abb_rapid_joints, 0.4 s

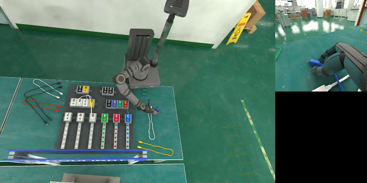R joints 63 86 55 113 -18 22 -38, 389 142 -1, -42 60 -68, 82 57 0, 11, tips 14 22 104, 13 56 105, 5 36 62. Torso joints 585. Base. Camera 863 -326 1366, -44 20 -88, 14 98 15
MoveAbsJ [63.2,86.0,55.2,113.4,-17.6,22.4,-37.7], vmax, fine, tool0;
g_MoveTo 11.3;
Set_thumb [13.5,22.4,104.5];
Set_index [12.8,56.3,105.1];
Set_middle [5.3,36.4,62.1];
Set_torso [585.2];
Set_base [0.0,0.0,0.0];

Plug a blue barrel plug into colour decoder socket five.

MoveAbsJ [63.0,86.1,55.3,112.9,-17.6,23.1,-37.9], vmax, fine, tool0;
g_MoveTo 0.4;
Set_thumb [12.7,30.5,104.6];
Set_index [13.0,48.9,105.3];
Set_middle [5.2,36.5,62.4];
Set_base [0.2,0.1,0.0];
